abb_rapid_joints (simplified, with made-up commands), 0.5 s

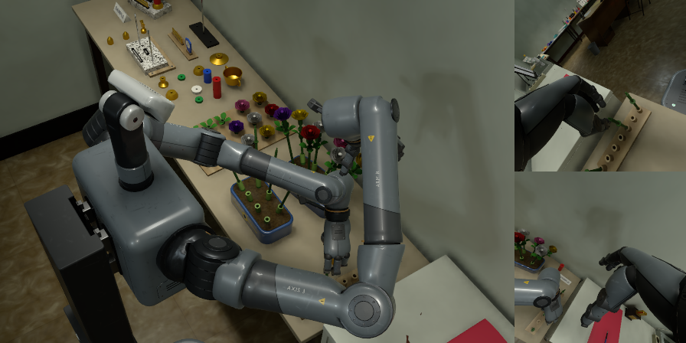R joints 68 73 -24 110 -103 100 -135, 500 -177 1366, 0 0 -100, 100 0 0, 96, tips 17 -13 122, 29 106 124, 6 107 125, -18 107 121. L joints 51 8 -56 75 78 -75 -59, 466 -156 956, 0 1 -100, 50 87 1, 22, tips 17 -28 123, 25 -67 124, 6 -67 124, -13 -40 67. Torso joints 802. Base. Camera -193 -765 2333, 37 54 -76, 83 -56 1
T_ROB_R: MoveAbsJ [67.8,73.5,-24.5,110.2,-103.2,100.3,-134.7], v10, fine, tool0;
T_ROB_R: g_MoveTo 96.0;
T_ROB_R: Set_thumb [16.8,-12.7,121.9];
T_ROB_R: Set_index [29.1,105.9,123.5];
T_ROB_R: Set_middle [5.6,107.0,124.6];
T_ROB_R: Set_ring [-18.0,106.8,121.1];
T_ROB_L: MoveAbsJ [51.2,8.1,-56.1,75.3,77.8,-74.8,-58.7], v10, fine, tool0;
T_ROB_L: g_MoveTo 22.5;
T_ROB_L: Set_thumb [16.6,-27.6,123.4];
T_ROB_L: Set_index [25.3,-66.6,124.4];
T_ROB_L: Set_middle [5.6,-66.6,124.3];
T_ROB_L: Set_ring [-13.1,-40.0,66.6];
Set_torso [801.7];
Set_base [0.0,0.0,0.0];

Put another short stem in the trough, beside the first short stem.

T_ROB_L: MoveAbsJ [50.7,7.8,-56.4,74.5,77.4,-73.8,-59.5], v20, fine, tool0;
T_ROB_L: g_MoveTo 22.6;
T_ROB_L: Set_thumb [16.7,-27.8,123.4];
T_ROB_L: Set_index [25.7,-66.7,124.4];
T_ROB_L: Set_middle [5.6,-66.5,124.3];
T_ROB_L: Set_ring [-13.2,-40.1,66.4];
